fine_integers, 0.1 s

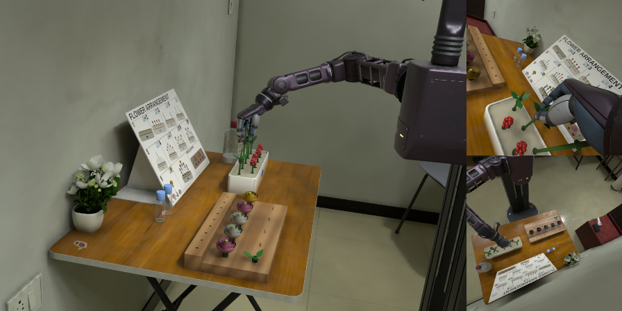R 522 -312 167, 1 16 -99, 92 40 7, 0, tips 14 31 105, 13 49 105, 6 37 58, -8 34 52, -18 33 47. Base. Camera 419 1238 616, 9 -95 -31, -99 -11 7
52164,-31158,16663,-16720,-25582,-2127,0,1378,3138,10494,1344,4927,10531,551,3707,5840,-827,3399,5196,-1762,3306,4687,0,0,0

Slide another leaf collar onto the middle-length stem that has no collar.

52172,-31158,16669,-16722,-25589,-2124,0,1375,3134,10496,1340,4928,10531,547,3699,5852,-836,3412,5219,-1772,3305,4721,10,-23,-6
